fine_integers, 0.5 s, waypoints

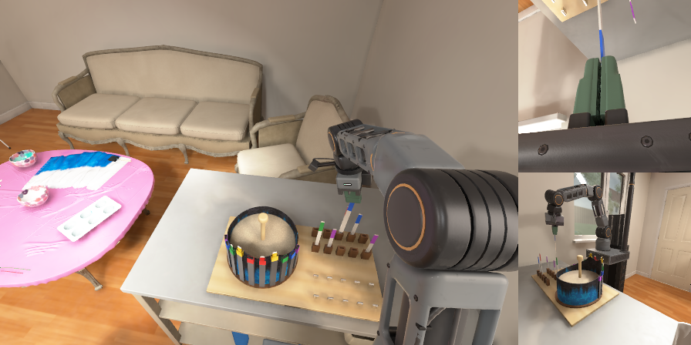R 502 -2 1093, -7 -31 -95, 97 -25 1, 1. Base. Camera 23 180 1574, 74 12 -66, 16 -99 0
50222,-159,109274,23063,17803,-3692,73,0,0,0

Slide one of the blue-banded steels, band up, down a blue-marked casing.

45392,19104,110880,27010,12540,-4403,0,0,0,3
